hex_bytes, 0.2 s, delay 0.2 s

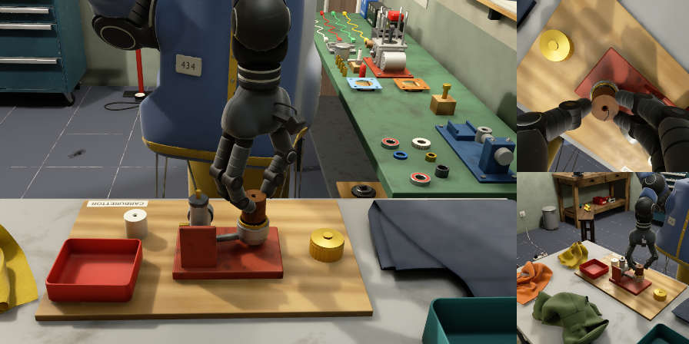R 9 437 710, 0 100 0, -77 0 -64, 28, tips 0 -25 176, 15 25 178, -15 25 178. Camera 563, 2 49 87, 100 -3 0

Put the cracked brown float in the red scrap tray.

79E90B6777FE7E6881E98800800800800800800800800800
